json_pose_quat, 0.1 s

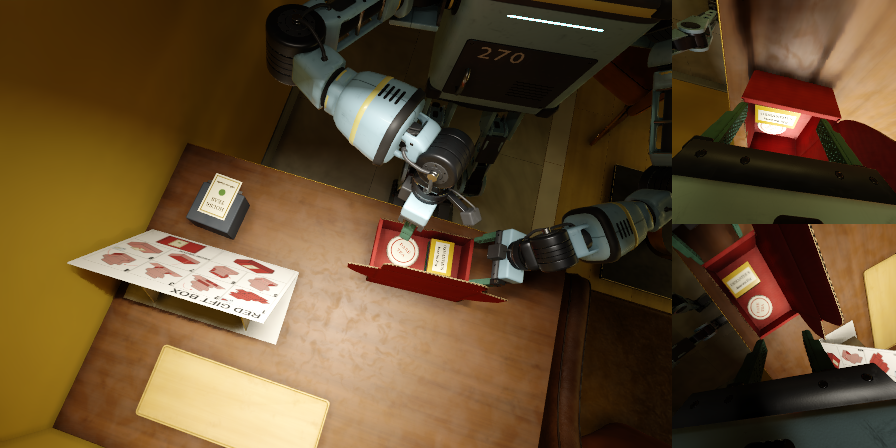R 476 -176 304, 22 -3 -98, 92 -34 21, 50. L 474 20 109, -1 -41 -91, 100 -3 1, 96. Base. Camera 735 -281 1074, -28 -5 -96, -19 98 0
{"right": {"position": [0.476, -0.176, 0.304], "rotation": [0.076, 0.813, 0.572, 0.080], "gripper": 0.050}, "left": {"position": [0.474, 0.020, 0.109], "rotation": [0.148, 0.703, 0.680, -0.147], "gripper": 0.096}, "base": [0.000, 0.000, 0.000]}

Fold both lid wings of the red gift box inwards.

{"right": {"position": [0.494, -0.174, 0.316], "rotation": [0.074, 0.740, 0.665, 0.075]}}
